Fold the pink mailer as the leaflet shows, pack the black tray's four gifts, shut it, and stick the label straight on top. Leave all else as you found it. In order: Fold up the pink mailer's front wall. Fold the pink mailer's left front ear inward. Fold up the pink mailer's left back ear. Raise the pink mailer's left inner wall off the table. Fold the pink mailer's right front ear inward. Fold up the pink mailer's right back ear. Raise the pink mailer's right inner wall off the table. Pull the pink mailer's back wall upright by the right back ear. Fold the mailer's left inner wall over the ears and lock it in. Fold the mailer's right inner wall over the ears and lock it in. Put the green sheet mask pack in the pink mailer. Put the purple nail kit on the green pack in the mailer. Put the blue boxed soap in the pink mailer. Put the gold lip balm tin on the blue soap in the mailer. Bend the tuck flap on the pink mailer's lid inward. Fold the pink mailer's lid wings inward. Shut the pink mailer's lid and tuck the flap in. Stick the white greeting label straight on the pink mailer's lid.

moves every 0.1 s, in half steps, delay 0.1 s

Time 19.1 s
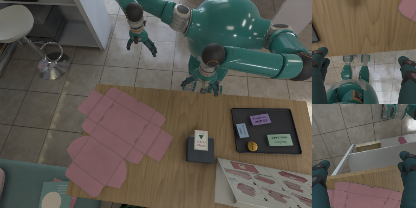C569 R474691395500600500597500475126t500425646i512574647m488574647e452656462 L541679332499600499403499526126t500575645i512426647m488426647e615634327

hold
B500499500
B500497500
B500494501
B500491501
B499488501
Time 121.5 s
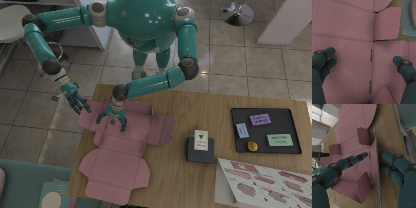C569 R405698315542566437424563516064t500458646i512541647m488537647e342661415 L433717301460583462408465519107t500564645i512439647m488439646e528665347

R484476502508500535500
R496462500505502536500
R502454501502504538500
R504458500500504532500 Lm500493499
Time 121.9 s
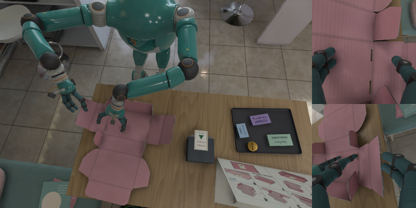C569 R401693316522578441410540519065t500458646i512541647m488540647e345657411 L433717301460583462408465519106t500562645i512439647m488439646e528665347

R504468500499502523500
R503482499500502515500
R501492498
hold
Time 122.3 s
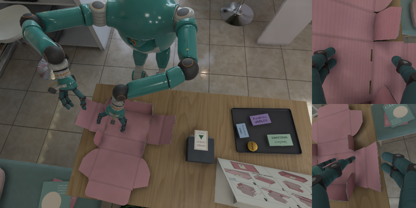C569 R402686316509580441405525520065t500458646i512541647m488540647e349653406 L433717301460583462408465519106t500562645i512439647m488439646e528665347

hold
R506504490502498501500t500504500i500496500m500496500 L530490495501500496500
R513506479506498502500t500512500i500488500m500488500 L555472492499500491500
R517506474508498501500i500488500 L556478494496500483500m500499500
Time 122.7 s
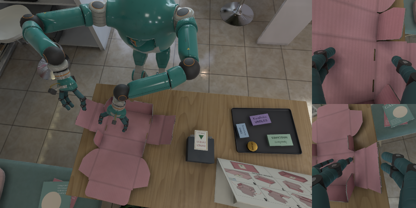C569 R402687314509581442405524520062t500460646i512539647m488539647e350653405 L437715301462584462407468519108t500562645i512439647m488434646e529665347

R516504476506498500500t500512500i500488500m500488500e524490473 L545506501496500473500m500505501
R513504477506498502500t500503499i500498499m500497499e524492473 L536520501494500467500m500506501
R513504477506498502500t500512497i500492498m500491498 L536520501492500465500
R516506476507498503500t500505500i500495500m500495500 L538522502492500465500
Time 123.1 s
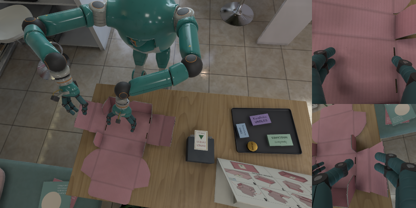C569 R406688309508584446405522520039t500471646i512528646m488527647e355652399 L447716300480588458403488521107t500562645i512439647m488437646e531660348

R516506476507498503500i500496500 L536524501494500467500
R516504476506498502500t500500501i500501501m500500501 L522526500497500481500m500501500
R516504476506498500500t500510497i500493499m500492498 L506528500
R514506475506498500500t500499500i500499501m500499500 L501528503
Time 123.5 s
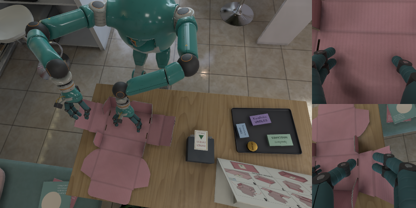C569 R409689304508587451404520519029t500477645i512524646m488523647e360652392 L454721300496589455402506521106t500562645i512439647m488439646e527659348

R514506475506498502500t500498500m500501500 L499524502
R513508477506498502500 L500524500501500496500
R514512475506500502500t500498501
R512514475506500502500 Lt500500501
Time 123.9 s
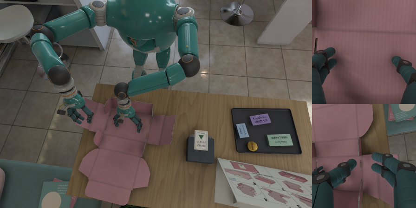C569 R412691299508589455403518519028t500477645i512522647m488522646e366652387 L454723300494589454402504520106t500562645i512439647m488439646e528661348

R510516476504498501500
R509518478504498501500
R508520480504500501500
R506520479504500501500
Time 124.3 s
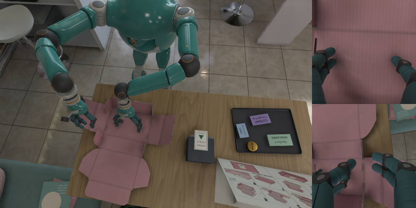C569 R415694295507591458403516519029t500477646i512523647m488523646e372654382 L454723301494589454402504521105t500561645i512439647m488439646e528661348

R504522480
R505526483 Lt500501501
R502526484
R501526486 Lm500501501
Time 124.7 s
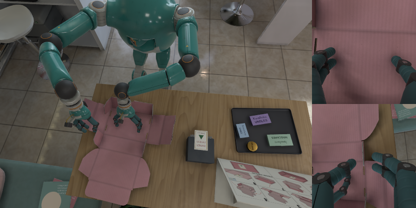C569 R416699291506591460403515519029t500477646i512523647m488523646e376656379 L454723301494589454402504521105t500561646i512439647m488439646e528661348

R501526486 L500524500
R501520487
R499516491
Lt500502500
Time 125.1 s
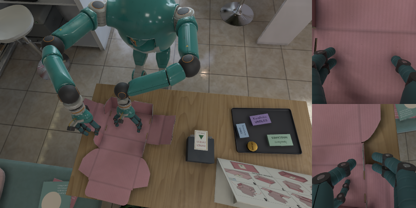C569 R417703289506591459403515519029t500477646i512523647m488523646e377658377 L454723301494589454402504521105t500561646i512439647m488439647e528661348

L500524500
hold
Lm500501500
R500504496t500505500i500495500m500496500
R502518490502498501500t500506500i500494500m500495500
R501532486t500506500i500494500 Lm500501500
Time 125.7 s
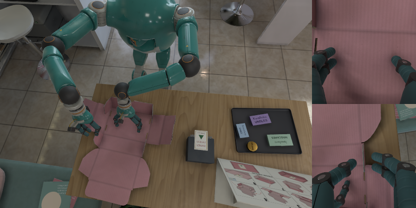C569 R417704288506591459403515519025t500479646i512521647m488521647e377659377 L454723301494589454402504521105t500562646i512439647m488439647e528661348

R501538481t500506500i500494500m500495500
R501538481t500506500i500494500m500495500
R501532486t500506500i500494500m500495500 Lt500502499
R500522489t500506500i500494500m500495500
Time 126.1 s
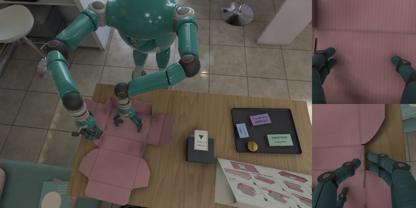C569 R417712285506592460403514518011t500486646i512514647m488515647e380663375 L454723301494589454402504521105t500562646i512439647m488439647e528661348

Rt500506500i500494500m500495500
Rt500506500i500494500m500495500
R499502497i500494499m500495500
Rt500500499i500499499m500495500
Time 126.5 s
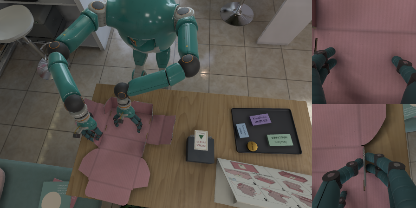C569 R417714285506591460403514518001t500492646i512509648m488510647e381664374 L454723300494589454402504520106t500562645i512439647m488439647e528661348

Rt500503499i500496499m500499500 Lt500502501
Rt500508496i500493497m500497498
Rt500512495i500491496m500495497
Rt500514494i500489495m500492496
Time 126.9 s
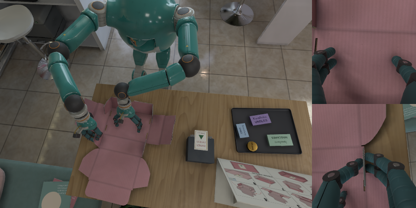C569 R417714285506591460403514518000t500492646i512508648m488509647e381664374 L454723301494589454402504520106t500562645i512439647m488439647e528661348

Rt500513494
R497504497
hold
hold
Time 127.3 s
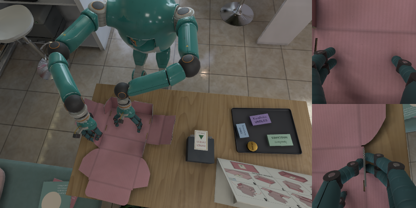C569 R417714284506591460403514518000t500493646i512508647m488508646e381664374 L454723301494589454402504521106t500562646i512439647m488439647e528661348

hold
R506498502499500508500
R509494510496500516500
R512490520492498514500
R507490526489498511500
